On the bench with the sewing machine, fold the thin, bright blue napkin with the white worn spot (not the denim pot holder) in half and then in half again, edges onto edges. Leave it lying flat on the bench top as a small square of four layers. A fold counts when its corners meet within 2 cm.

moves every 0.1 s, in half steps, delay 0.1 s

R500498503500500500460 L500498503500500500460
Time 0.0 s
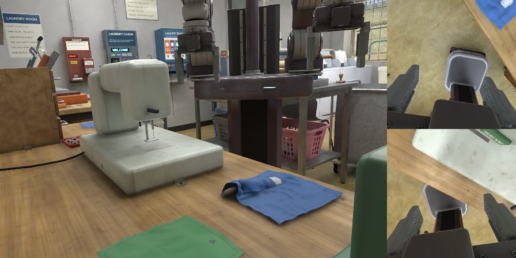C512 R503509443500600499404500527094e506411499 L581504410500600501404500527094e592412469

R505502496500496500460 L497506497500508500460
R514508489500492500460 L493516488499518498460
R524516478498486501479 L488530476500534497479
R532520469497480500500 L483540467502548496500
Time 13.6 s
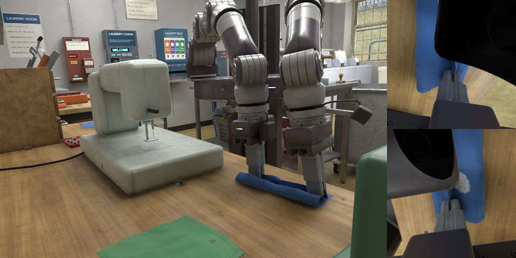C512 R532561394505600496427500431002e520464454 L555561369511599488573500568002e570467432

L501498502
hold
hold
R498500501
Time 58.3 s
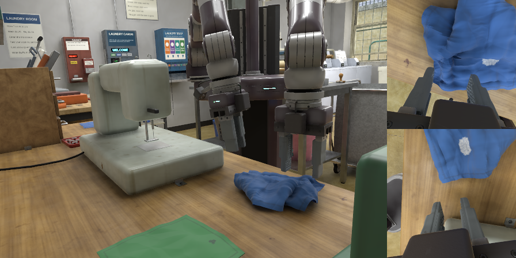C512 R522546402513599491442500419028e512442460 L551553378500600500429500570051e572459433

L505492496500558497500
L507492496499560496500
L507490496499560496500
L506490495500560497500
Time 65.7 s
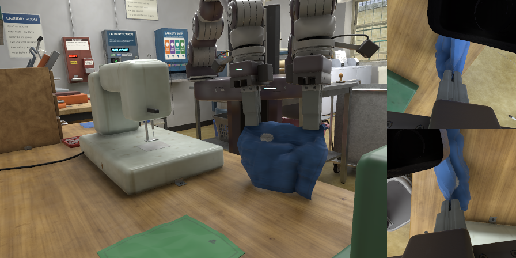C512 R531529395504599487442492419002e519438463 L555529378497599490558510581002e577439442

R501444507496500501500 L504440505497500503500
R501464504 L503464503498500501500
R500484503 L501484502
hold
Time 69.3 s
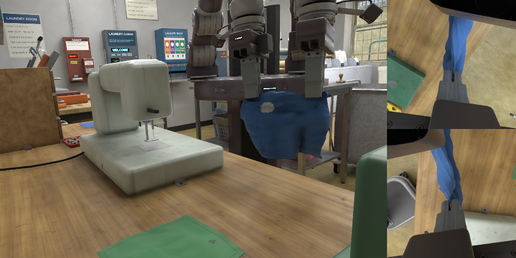C512 R531516396503599484442489419002e518431468 L556516379495599487558513581002e579431447

hold
hold
R497520503503500503500 L497520500502500499500
R494544499507500505500 L495544497504502499500
R487562487507500505500 L490562488504502499500
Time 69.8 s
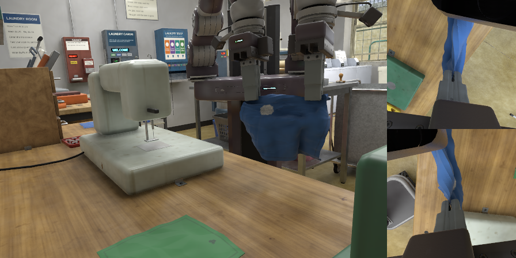C512 R531519396502599485442489419002e519432468 L556519379496599488558512581002e579432446

R480568475 L483568476
R469566466497500503500 L474566465497500503500
R463560458493502504500 L466558455491500505500
R460552450490502503500 L461550449487500506500
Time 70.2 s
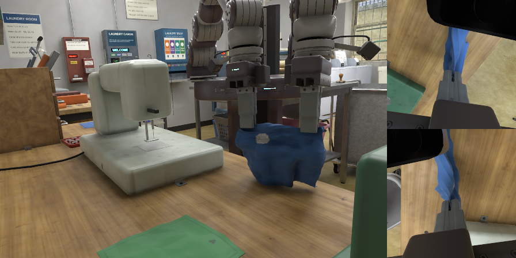C512 R526533390500599487442489419002e518443460 L551533373495599490558512580002e576444439

R460550448488500502500 L459548446485500507500
R458548449488500502500 L461548446485500507500
R462546454490500503500 L462544451485500507500
R473538467494500502500 L475536466490500503500
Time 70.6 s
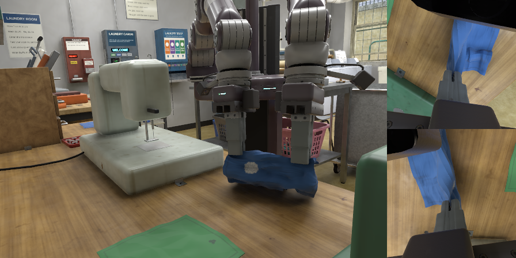C512 R518544379499598480442483420002e514455454 L543544361490598481558521579002e572458433

R490528490499500498500 L491526489
R512516521508500494500 L514518520505500493500
R530510546514500491500 L531510544512500490500
R535510549514498491500 L534510547515498490500
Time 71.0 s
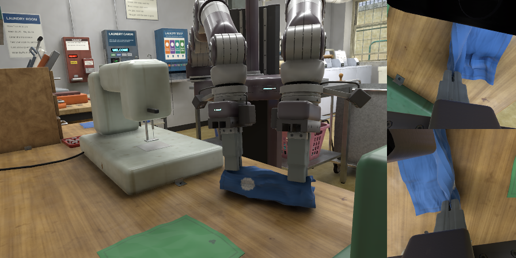C512 R518549378501598483442487420002e513463451 L543550361492598481558520579002e570466432

R529512541511498494500 L530512540514498491500
R515510524507500496500 L517510525508500494500
hold
hold
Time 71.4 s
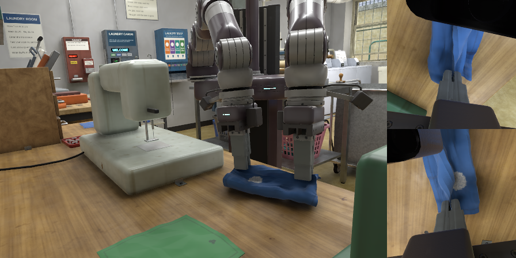C512 R523552385505599489442494419002e515461452 L548552368497599489558511580002e571463432

hold
hold
hold
R512506511500496500500 L503502516502496506500
R522514518500492500500 L503508529503494513500
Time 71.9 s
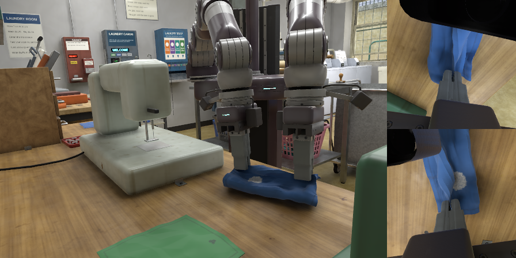C512 R523552385505599489442494419002e515461452 L547552368497599489558511581002e571463432

R524522519500492500500 L503518532506494513500
R519526513500494500500 L502526524509496508500
R504530502 L500532513508496501500
R492526491 L498530504506498498500
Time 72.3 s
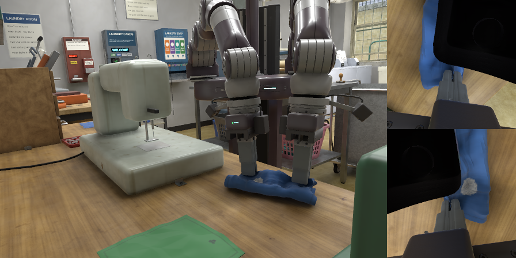C512 R527557388505599490446495416002e517461452 L548557373490599494554511583002e574461432

R492516494 L500520503
R497502500499500498500
hold
hold
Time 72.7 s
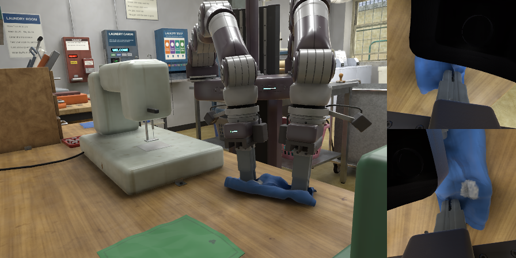C512 R526560387506599490446495416002e516465451 L548560373491599495554509584002e573465431

hold
R500500500
R500502500 L500500503
R500504503 L500502503
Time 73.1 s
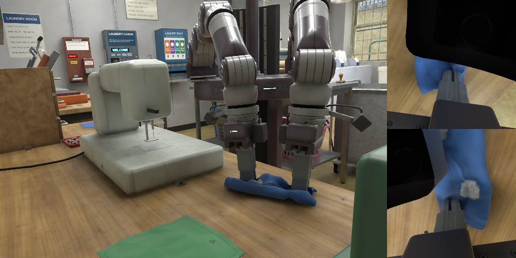C512 R526560387506599490446495416002e516466451 L548560373491599495554509584002e573465431

R500504503 L500504503
R500504503 L498506501
hold
hold
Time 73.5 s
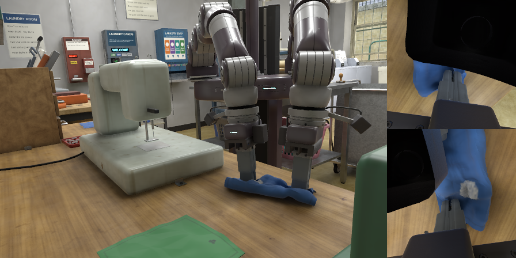C512 R526561387506599490446495416002e516466451 L548561373491599495554509584002e573466431

hold
hold
L500504503
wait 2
R499504506503500500500 L504504502502500499500
R499506511506500501500 L510504502503500495500
R497506515510500502500 L514504501506500492500
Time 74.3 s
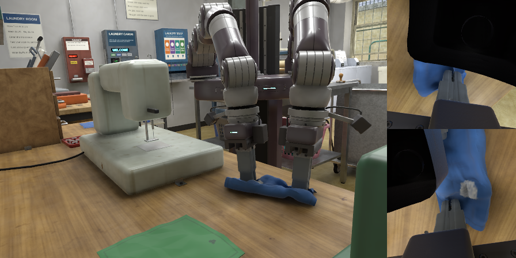C512 R526561387506599491446495416002e516467451 L548561373492600496554508584002e573467431

R495506519510500502500 L515504503508500491500
R495506517510500502500 L515504503505500493500
hold
L505504503
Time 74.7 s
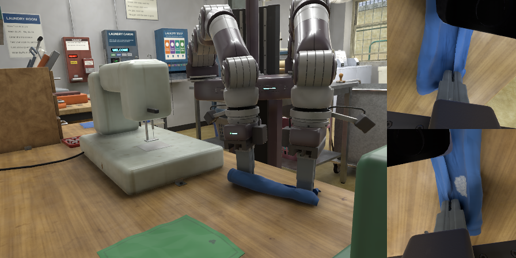C512 R526561389504600496446499416002e516468451 L551561373496600500554502584002e573469430

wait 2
R498494507 L503494503500500497500
R498486510 L505484506
R499486514 L503484513501500494500
R499494521501500502500 L502492519499502493500
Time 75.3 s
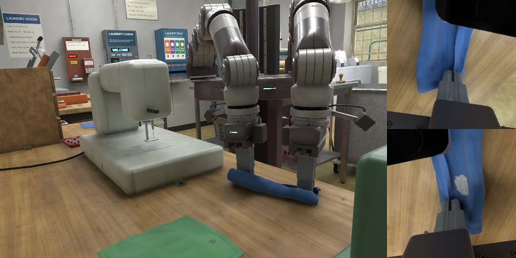C512 R526560389504600497446500416002e516467451 L551560374497600500554501584002e573468431

R497504515 L500506513501502494500
R495512504501500502500 L497514503500500497500
R494512499 L497512500
hold
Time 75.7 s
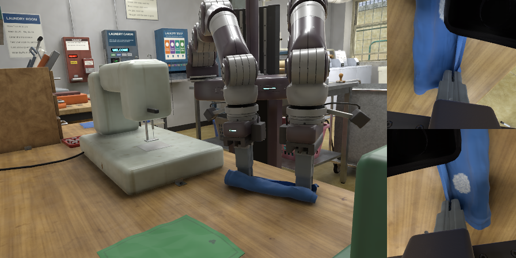C512 R525561392504600497446500416002e517465451 L551561376501600500554499584002e572467431

R498502504 L501502502
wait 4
R498504504
hold
hold
hold
R498504504503500500533 L501504502500500500530
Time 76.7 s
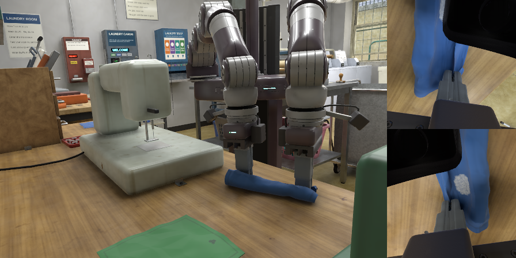C512 R525561391504600497446500416002e517466451 L551561375501600500554499584002e571468431

L501502502
hold
R500502503
hold
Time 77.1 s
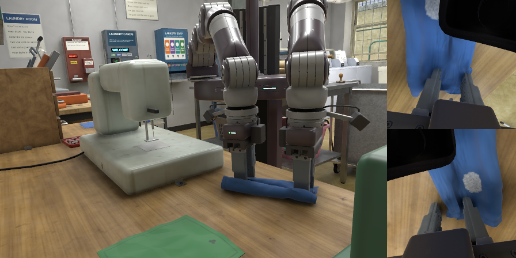C512 R525561392503600498446500416035e516466451 L551562375501600500554499584032e571468431

hold
R500500503 L501478504
R500498503 L502458506
R500496503 L505448509
L507456515
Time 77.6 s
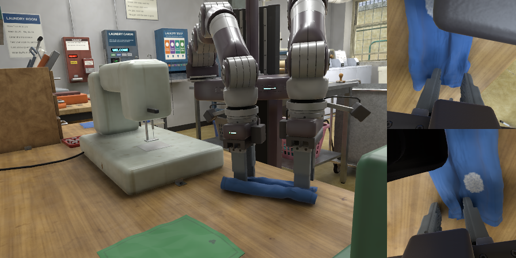C512 R525561392503600499446501416035e517466451 L551556376501600500554499584032e572464432

L506472513
hold
hold
hold
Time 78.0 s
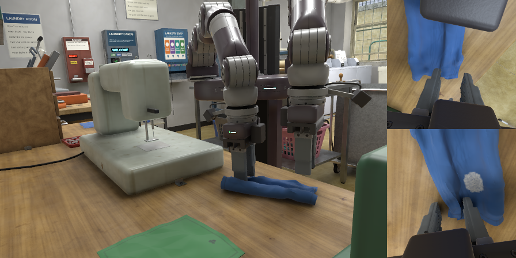C512 R525561392503600499446501416035e516466451 L552552378501600500554499584032e573458434

hold
hold
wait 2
R498498501500500500496
R497498500
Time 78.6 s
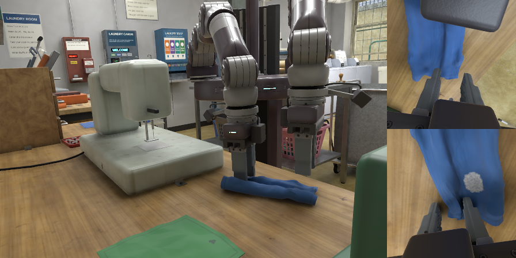C512 R525561392504600499446501416034e517466451 L552552377501600501554499584032e573458433

R497498500498500501496
R497498500
R497498500499500498496
R497498500
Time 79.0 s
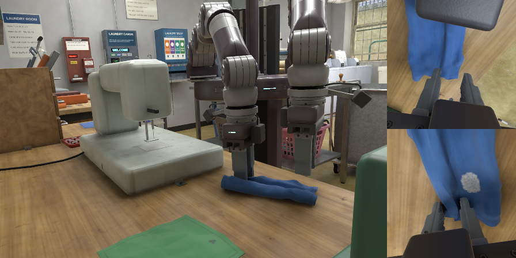C512 R525561391503600498446500416023e516466451 L552552377501600501554499584032e573458433

R499498498500500500496
R499496498
R497490500500500500496
R496484501
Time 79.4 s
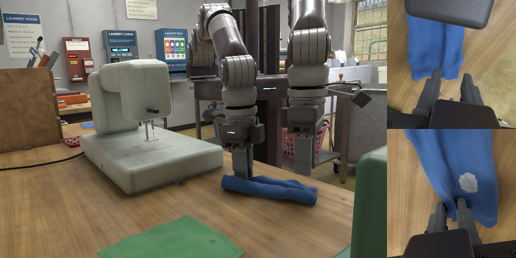C512 R524561390503600498446500416015e516467451 L552552377501600501554499584032e573458433

R490482498500500500496
R486484496
R484494493500500500497
R484502493
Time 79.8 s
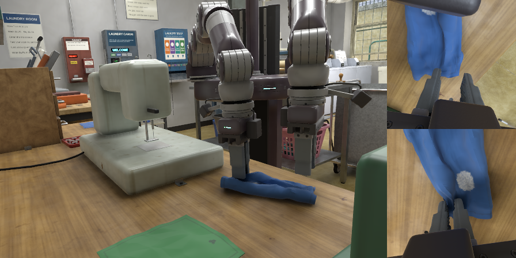C512 R522558389503600498446501416008e515466451 L552552377501600501554499584032e573458433

R488506495500500500497
R492508499
hold
R500502503
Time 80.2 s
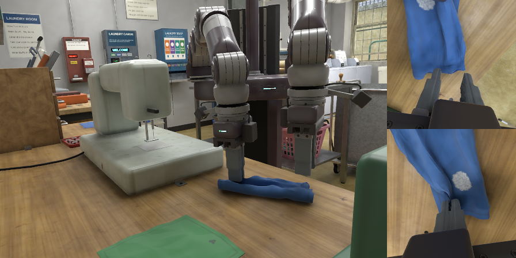C512 R520559388504600499446501416002e513469450 L552552377501600501554499584032e573458433

R501498502498500501497
hold
R500498503
R500498503500500500506 L500500503500500500506
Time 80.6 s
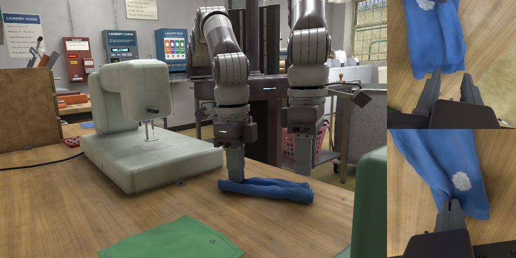C512 R520559388503600498446500416002e514469450 L552552377501600501554499584032e573458433

R500498503 L495506509500496500500
L491512518498494501500
L491514520498492501500
L491514518
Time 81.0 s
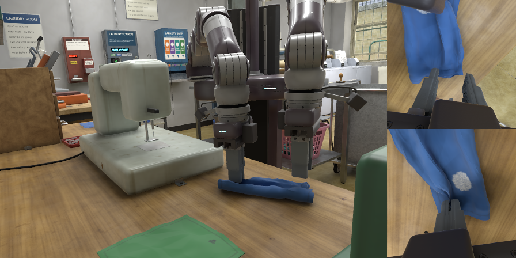C512 R520559388503600498446500416002e514469450 L551554380500600500552500586038e572458434

L495508512500496500500
L498502507
hold
hold
L504508499500498500500
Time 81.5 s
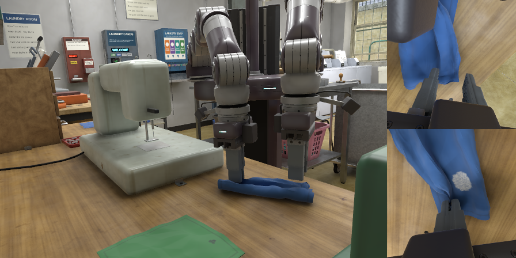C512 R520559388503600498446500416002e514469450 L550556381500600500550500587038e571458435

L507520496
L506526498500498500500
L504522499
L503512500
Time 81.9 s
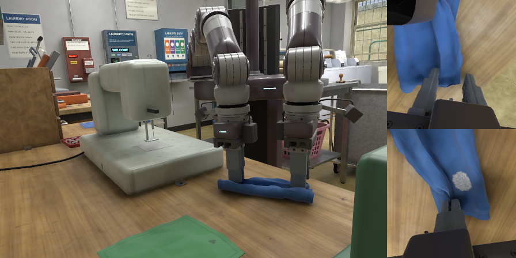C512 R520559388503600498446500416002e514469450 L551560380500600500549499587038e571461433

hold
hold
hold
L498498501498500501496
L497498500
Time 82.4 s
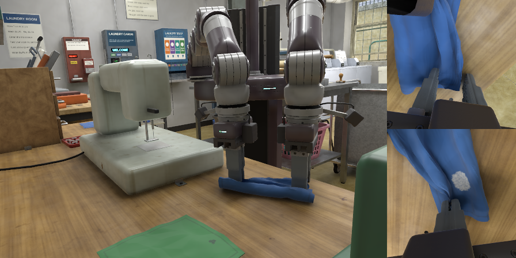C512 R520559388503600498446500416002e514469450 L551561380500600500548500587038e572462433

L499498498500500500496
L499498498
L499498498500500500496
L497498500
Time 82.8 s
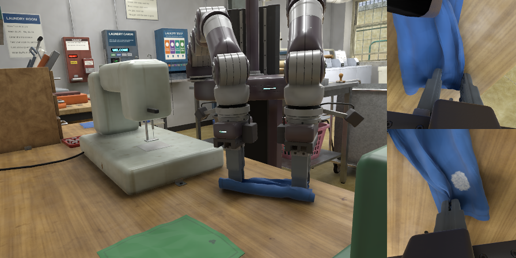C512 R520559388503600498446500416002e514469450 L551561380500600500548500587030e572463433

L497498500500500500496
hold
L502490499500500500496
L503484495
